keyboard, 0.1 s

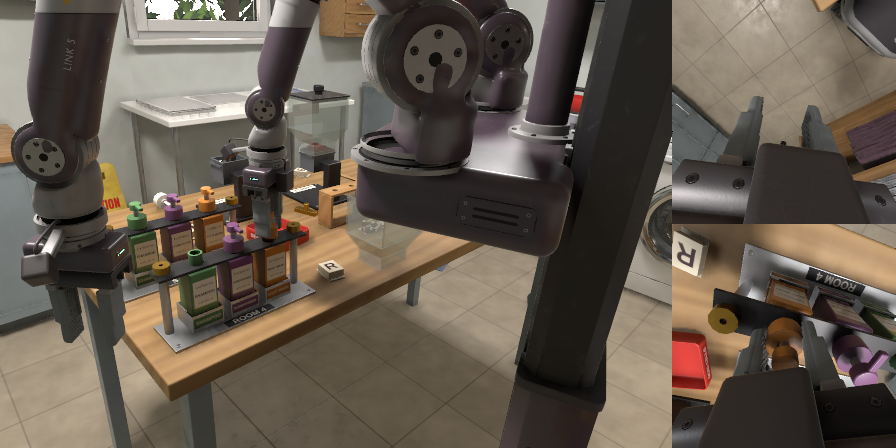R -114 370 825, 0 100 0, -34 0 -94, 36. L -278 356 475, -1 100 0, 100 1 -6, 41. Base. Camera 521, 1 40 92, 100 -3 0

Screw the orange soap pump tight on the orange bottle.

R> e12 x5
